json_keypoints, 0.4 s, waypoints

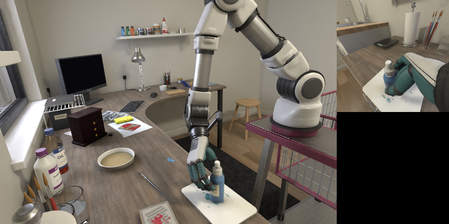R 702 -44 823, -24 53 -81, 91 41 0, 50, tips 15 14 125, 21 79 126, 4 78 125, -12 73 122. Camera 1022 366 1224, -39 -86 -32, -90 43 -7
{"arm": {"points": [730.5, -108.0, 920.1, 670.4, -57.8, 822.7, 734.0, -29.7, 822.8], "thumb": [15.4, 14.0, 124.7], "index": [21.3, 79.2, 126.0], "middle": [3.9, 77.7, 125.4], "ring": [-12.4, 73.0, 122.0]}}

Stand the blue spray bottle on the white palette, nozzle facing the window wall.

{"arm": {"points": [737.7, -124.4, 947.7, 663.8, -80.4, 850.3, 755.2, -39.9, 850.5], "thumb": [15.3, -1.2, 124.4], "index": [21.2, 94.8, 125.7], "middle": [4.0, 93.7, 125.2], "ring": [-12.4, 94.6, 121.3]}}
